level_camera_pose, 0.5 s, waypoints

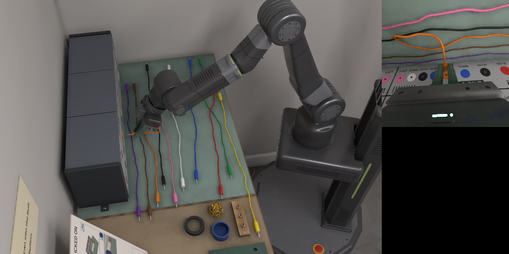R -183 1076 885, -49 87 -8, 16 0 -99, 10. Base. Camera 1130, -1 77 64, 100 1 0
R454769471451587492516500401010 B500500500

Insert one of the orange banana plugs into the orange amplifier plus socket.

R452769471451587492516500401000
